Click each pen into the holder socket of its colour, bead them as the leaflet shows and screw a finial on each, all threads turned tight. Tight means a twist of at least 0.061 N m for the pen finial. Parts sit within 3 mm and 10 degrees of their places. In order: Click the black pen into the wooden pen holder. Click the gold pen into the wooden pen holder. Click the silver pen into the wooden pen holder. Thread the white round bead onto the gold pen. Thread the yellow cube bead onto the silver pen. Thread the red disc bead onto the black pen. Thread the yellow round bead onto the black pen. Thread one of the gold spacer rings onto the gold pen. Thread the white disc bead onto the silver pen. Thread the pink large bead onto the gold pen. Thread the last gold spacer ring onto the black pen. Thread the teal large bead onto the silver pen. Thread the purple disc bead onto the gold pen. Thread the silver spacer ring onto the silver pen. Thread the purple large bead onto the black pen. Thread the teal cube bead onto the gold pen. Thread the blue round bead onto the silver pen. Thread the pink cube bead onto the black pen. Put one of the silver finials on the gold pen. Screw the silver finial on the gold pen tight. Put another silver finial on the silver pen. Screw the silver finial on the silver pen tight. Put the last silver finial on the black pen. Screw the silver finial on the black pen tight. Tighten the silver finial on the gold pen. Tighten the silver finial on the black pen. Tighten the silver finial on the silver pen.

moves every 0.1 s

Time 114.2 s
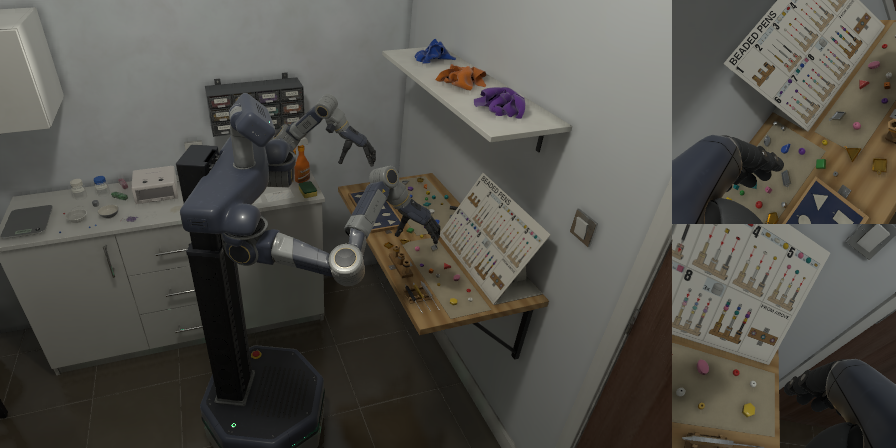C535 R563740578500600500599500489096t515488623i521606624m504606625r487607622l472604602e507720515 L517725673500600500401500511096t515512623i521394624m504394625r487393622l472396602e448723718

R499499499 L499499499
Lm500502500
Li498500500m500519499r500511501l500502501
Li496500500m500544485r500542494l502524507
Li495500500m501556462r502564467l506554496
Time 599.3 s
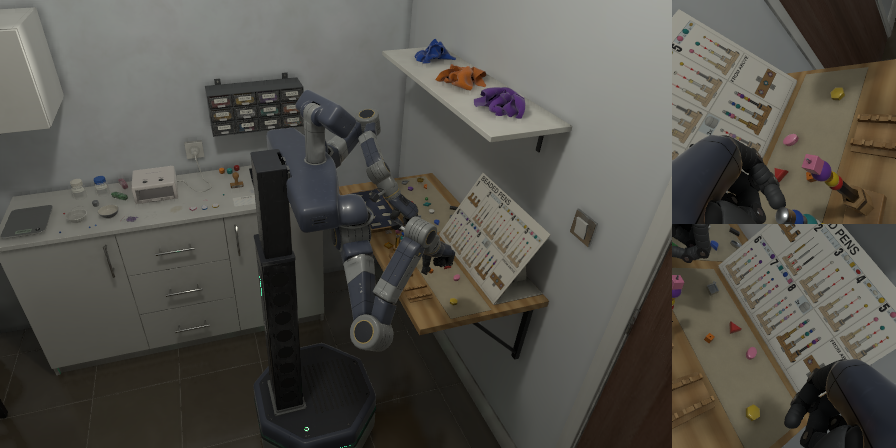C535 R573752549500600500569500573013t517527606i518566608m506543574r490540566l479539559e524756487 L559765616500600500410500543004t520466605i518440607m506456570r491459563l479460556e528700705

Lt498492498i501509497
hold
Li501507497
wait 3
Lt498494497
Li502508496
hold
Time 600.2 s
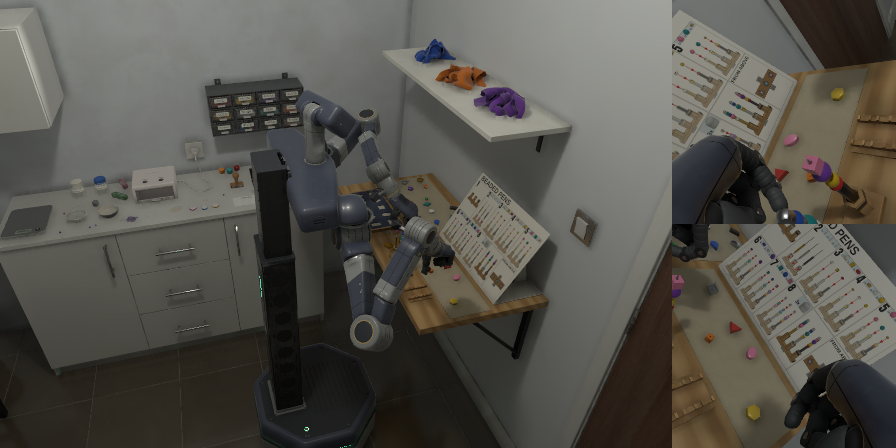C535 R573752549500600500569500573013t517527606i518566608m506543574r490540566l479539559e524756487 L559764616500600500410500543000t519464605i519442608m506456570r491459563l479460556e528700705

Lt499501500i501501499
Li501498499
Lt499503499i501496499
Li500496500
Lt501502500i499498500
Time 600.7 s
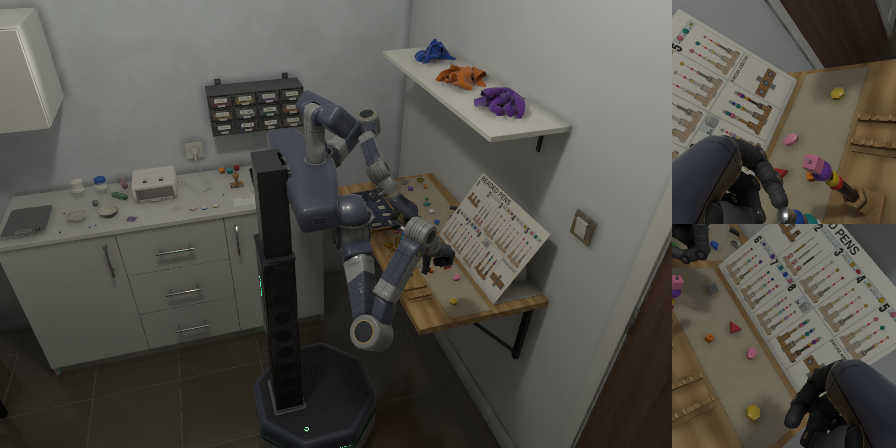C535 R573752549500600500569500573013t517527606i518566608m506543574r490540566l479539559e524756487 L559765616500600501410500543005t518467605i520438607m506456570r491459563l479460556e528700705

Lt502501500i498499500
Lt503500500
Lt502499500i499501500
Lt500497499i500505499
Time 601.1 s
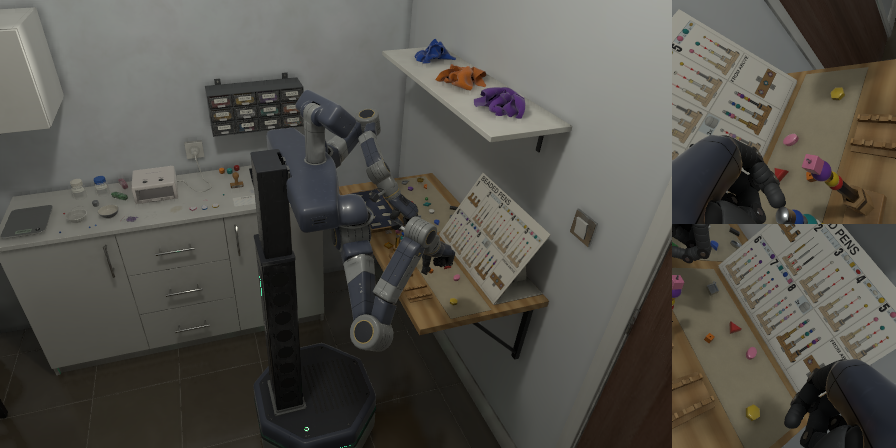C535 R573752549500600500569500573013t517527606i518566608m506543574r490540566l479539559e524756487 L559765616500600500410500543005t520467605i518438607m506456570r491459563l479460556e528700705

Lt500493498i501509498
Lt499492498i501510498
Lt498493499
Li501507497
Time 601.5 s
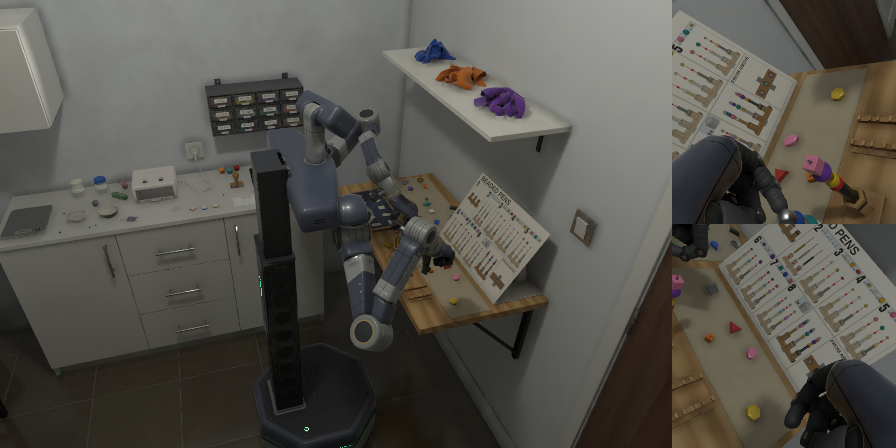C535 R573752549500600500569500573013t517527606i518566608m506543574r490540566l479539559e524756487 L559764616500600500410500543001t519464606i518442608m506456570r491459563l479460556e528700705

hold
Lt499494497
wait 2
Lt499494497
Li502507496
hold
Lt500496498i501505497
Lt500499499i500500499
Lt500503500i500496500
hold
Li500497500
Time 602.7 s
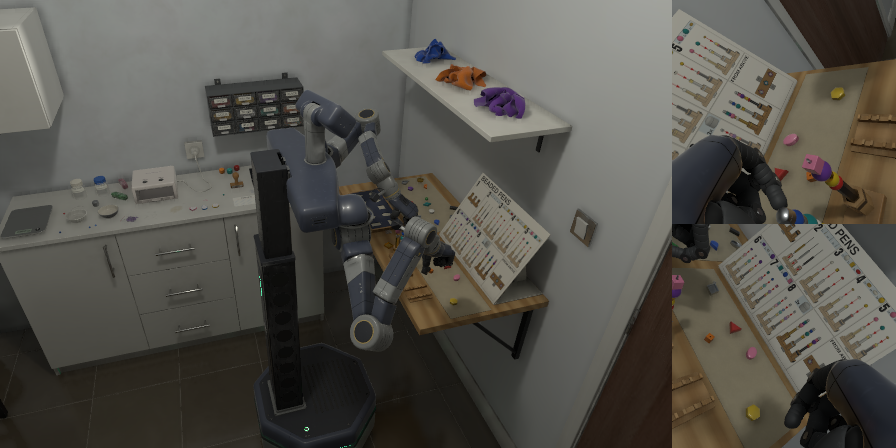C535 R573752549500600500569500573013t517527606i518566608m506543574r490540566l479539559e524756487 L559765616500600501410500543004t519466605i519439608m506456570r491459563l479460556e528700705

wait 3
Lt499501501m500500502r500500501
Lt499502501i499499500m500501504r499500502l500501502
Lm500501504l500501503
Lt500495500i500505500r500500502
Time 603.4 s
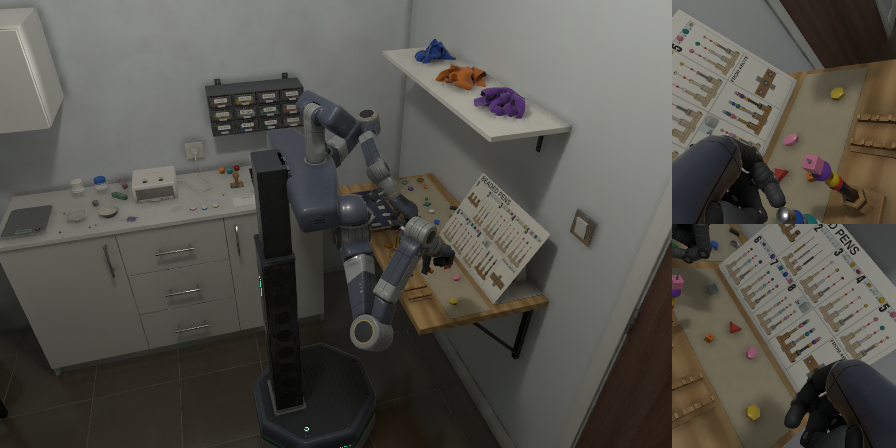C535 R573752549500600500569500573013t517527606i518566608m506543574r490540566l479539559e524756487 L559765616500600500410500543007t518469606i518437608m506457574r490460565l479461558e528700705

Lt500495500i500505500l500500502
Li500505500r500500501
Lt500501499i500501499
Lt501495497i502507496m500500498r500500498l501500499
Lt502488493i503513492m500500497r500500497l501500497
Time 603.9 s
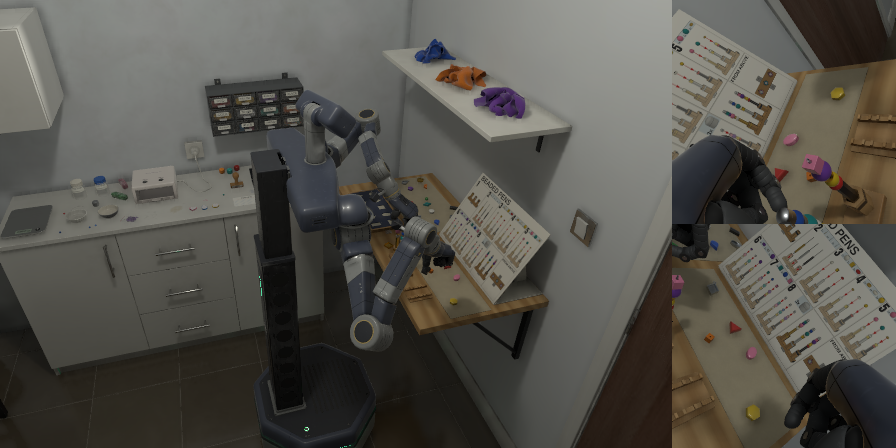C535 R573752549500600500569500573013t517527606i518566608m506543574r490540566l479539559e524756487 L559765616500600501410500543000t518465606i519442607m506457573r490460565l479461559e528700705

Lt502485491i503515490m500500497
Lm500500497r500500497l501500497
Lt501484491i500516490m500500497r500500497l501500497
Lm500500497
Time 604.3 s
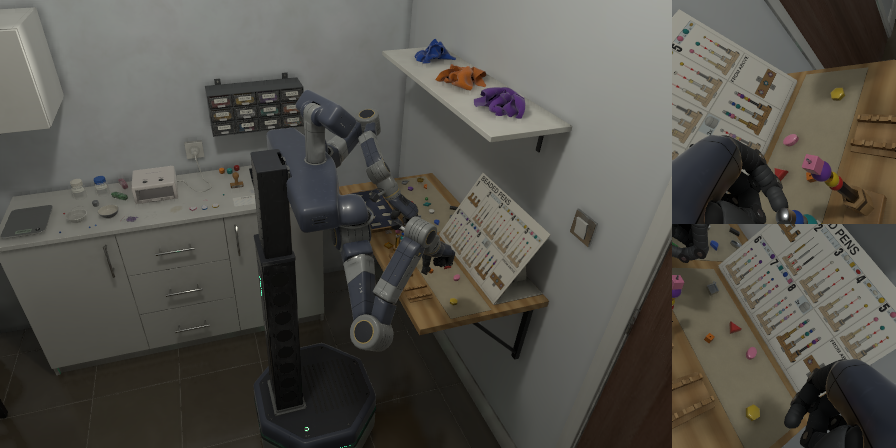C535 R573752549500600500569500573013t517527606i518566608m506543574r490540566l479539559e524756487 L559765616500600500410500543000t517464606i519442607m506457569r490460561l479461555e528701705

Lm500500497r500500497l500500498
Lm500500497l500500498
hold
Lm500500497r500499498l500499498
hold
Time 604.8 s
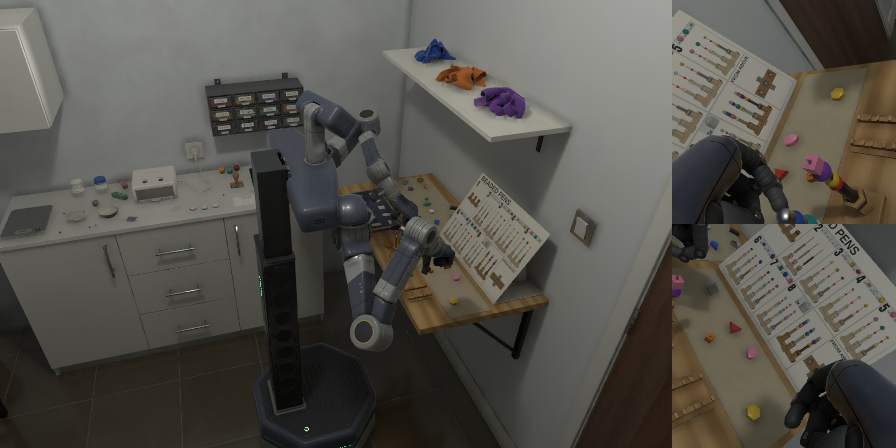C535 R573752549500600500569500573013t517527606i518566608m506543574r490540566l479539559e524756487 L559765616500600500410500543000t517464606i519442608m506457565r490460559l479461553e528700705

hold
Lm500499499r499499498l500499499
hold
hold
Lm500499499r500498499l500499500
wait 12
L498500500500501501500
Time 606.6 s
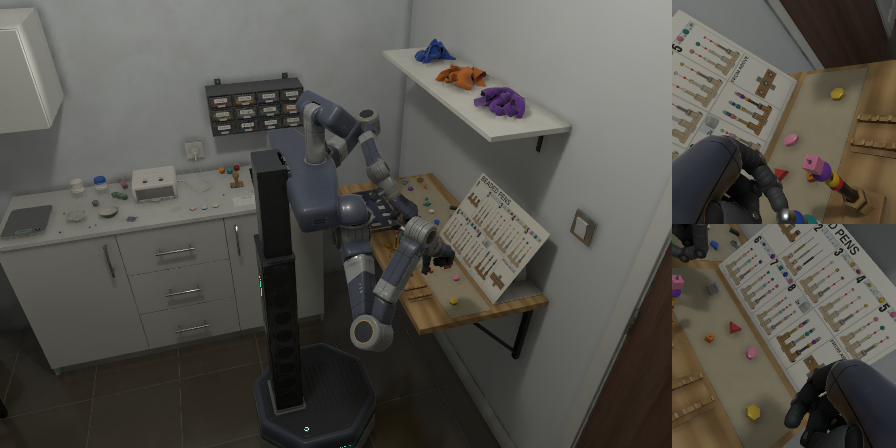C535 R573752549500600500569500573013t517527606i518566608m506543574r490540566l479539559e524756487 L559765616500600500410500543001t517464606i519442608m506455563r490457556l478458551e528700705

L498500500500502501500
L499500500500503500500
L499500501500504499500
L498500501500504500500
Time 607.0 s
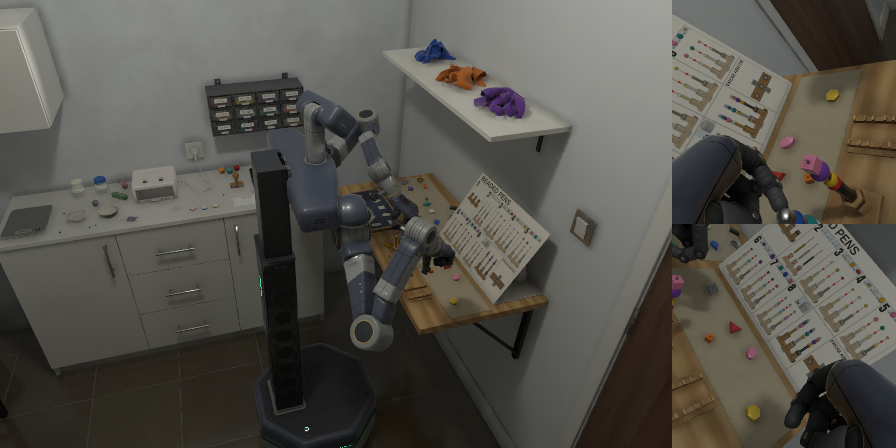C535 R573752549500600500569500573013t517527606i518566608m506543574r490540566l479539559e524756487 L559765616500600500412500547001t518464606i519442608m506455563r490457556l478458551e527701706

L498500500500504500500
L499500500500504500500
L499500500500504500500
L498500500500504500500
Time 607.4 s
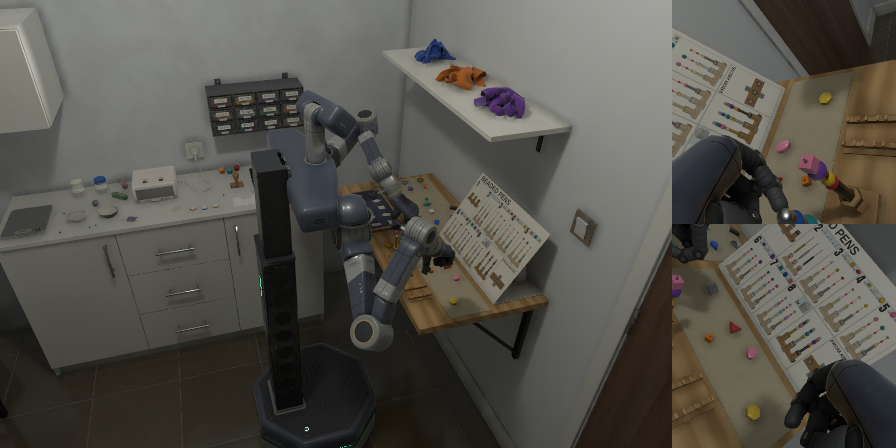C535 R573752549500600500569500573013t517527606i518566608m506543574r490540566l479539559e524756487 L560765616500600500415500552001t518464606i519442608m506455563r490457556l478458551e526702708

L498500500500504500500
L498500500500503500500
L498500500500503500500
L498500500500504500500
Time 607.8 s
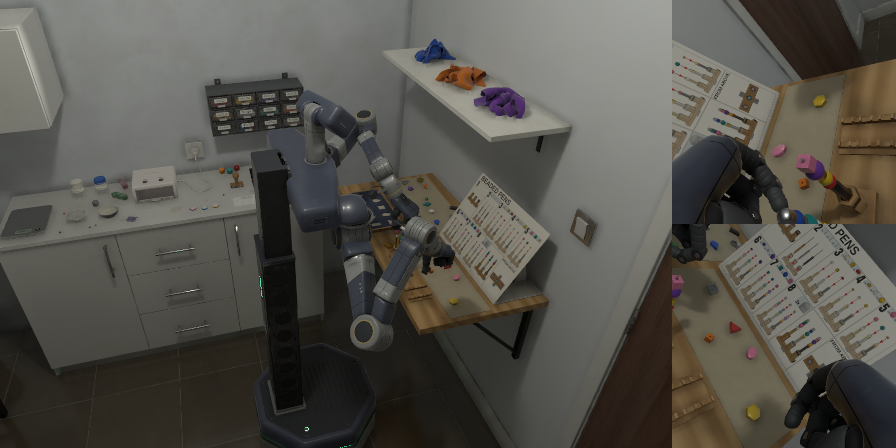C535 R573752549500600500569500573013t517527606i518566608m506543574r490540566l479539559e524756487 L560765616500600500417500556001t519464606i519442608m506455563r490457556l478458551e525703709

L498500500500504500500
L498500500500504500500
L498500500500504500500
hold
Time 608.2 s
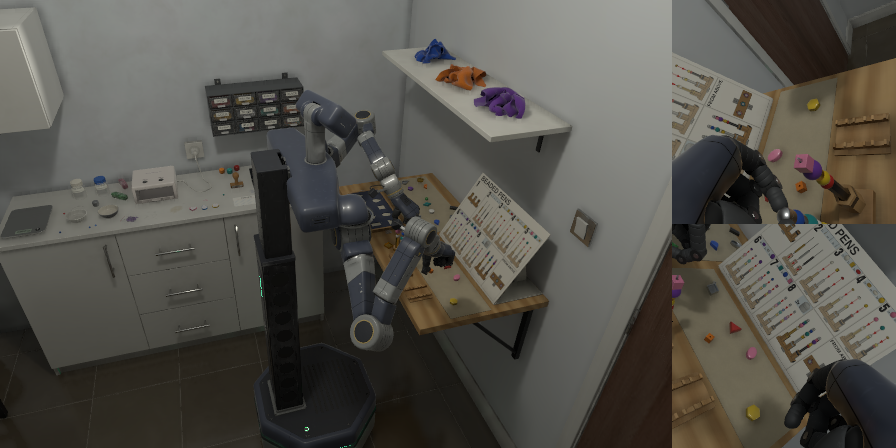C535 R573752549500600500569500573013t517527606i518566608m506543574r490540566l479539559e524756487 L560765616500600500421500561001t519464606i519442608m506455563r490457556l478458551e524703710

L498500500500502500500
hold
L498500500501501500500
L498500500501502500500
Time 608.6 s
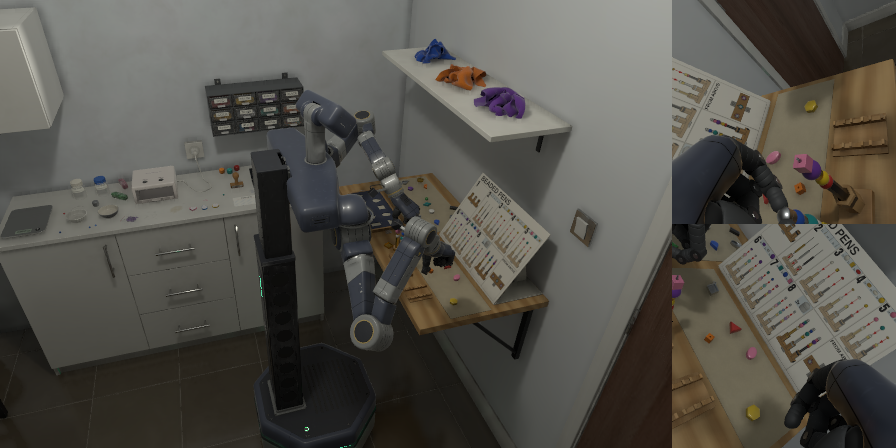C535 R573752549500600500569500573013t517527606i518566608m506543574r490540566l479539559e524756487 L560765616500600500422500563000t519464606i519442608m506455563r490457556l478458551e524704710

Lt499485490
L498500500500501500500
L498500500500501500500
L498500500500501500500
